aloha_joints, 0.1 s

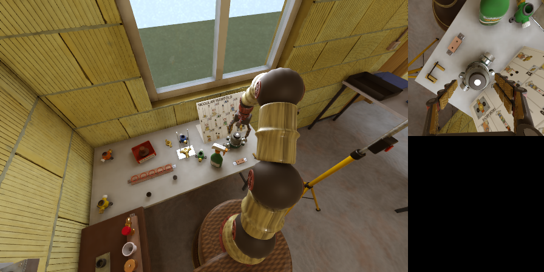R joints 30 21 29 88 0 41 20, 549 -294 153, 1 -1 -100, 76 65 1, 95. Torso joints 257. Base. Camera 47 160 942, 57 -23 -79, -38 -93 0
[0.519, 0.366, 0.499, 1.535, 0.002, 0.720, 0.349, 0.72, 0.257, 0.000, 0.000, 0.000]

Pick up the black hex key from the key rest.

[0.566, 0.350, 0.493, 1.543, 0.031, 0.752, -0.007, 0.45, 0.257, 0.000, 0.000, 0.001]
